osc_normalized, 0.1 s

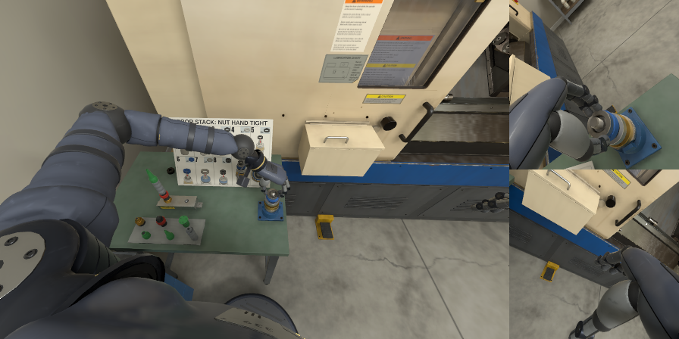R 423 -359 345, 0 0 -100, 98 17 0, 96, tips 15 -12 123, 21 106 124, 4 106 125, -13 107 122, -28 104 102. L 480 101 144, 0 0 -100, -26 97 -1, 34, tips 15 -21 124, 24 -70 126, 6 -69 125, -10 -43 56, -22 -42 51. Base. Head 22 50. Camera 122 28 700, 60 24 -77, 37 -93 0

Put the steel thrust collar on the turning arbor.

[0.000, 0.000, 0.000, 0.000, 0.000, 0.000, -1.00, 0.000, 0.000, 0.000, 0.000, 0.000, 0.000, 0.000, 0.000, 0.000, 0.000, 0.000, 0.000, 0.000, 0.000, 0.000, 0.000, 0.000, 0.000, 0.000, 0.000, 0.000, 0.59, -0.006, 0.056, 0.019, 0.006, -0.025, 0.013, 0.000, -0.025, 0.013, 0.000, 0.000, 0.000, 0.000, 0.000, 0.000, 0.000, 0.000, 0.000, 0.000, 0.000]
